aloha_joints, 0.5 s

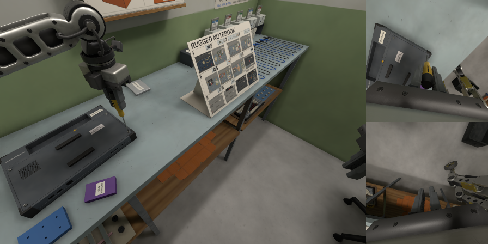R joints 79 102 -81 130 -89 87 -44, 270 -400 977, 0 0 -100, -95 31 -1, 13. L joints 88 40 -79 94 -91 99 28, 475 182 1018, 0 0 -100, -43 -90 0, 21. Torso joints 433. Base. Camera 120 -2 1306, 69 -2 -72, -3 -100 0
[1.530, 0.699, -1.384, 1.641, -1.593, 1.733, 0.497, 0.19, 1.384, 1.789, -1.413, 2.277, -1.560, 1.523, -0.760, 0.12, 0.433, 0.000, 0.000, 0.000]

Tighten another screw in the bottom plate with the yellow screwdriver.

[1.553, 0.706, -1.416, 1.652, -1.575, 1.711, -0.590, 0.00, 1.387, 1.787, -1.407, 2.276, -1.555, 1.530, -0.759, 0.12, 0.431, 0.000, 0.000, 0.000]
